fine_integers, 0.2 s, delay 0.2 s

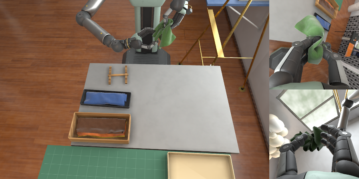R 585 62 1079, -1 95 33, -88 -16 45, 35, tips 0 -27 145, 23 25 147, 0 25 147, -23 25 147. L 603 121 1174, 40 -46 -79, 18 -81 56, 0, tips 0 7 144, 23 7 143, 0 -8 150, -23 4 143. Base. Camera 1451 35 1870, -54 -7 -84, -7 100 -4
58469,6165,107918,-7535,12485,17615,3454,0,-2712,14517,2303,2543,14689,0,2512,14687,-2303,2524,14672,60327,12117,117382,25191,3958,4565,0,0,722,14412,2303,661,14326,0,-814,14974,-2303,448,14331,0,0,0

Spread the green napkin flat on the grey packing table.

58455,7270,108389,-7532,12482,17594,3426,0,-2724,14521,2303,2531,14695,0,2564,14696,-2303,2592,14679,60328,12113,117386,25192,3954,4565,0,0,-687,13635,2303,743,14282,0,775,14258,-2303,538,14291,20,-11,0
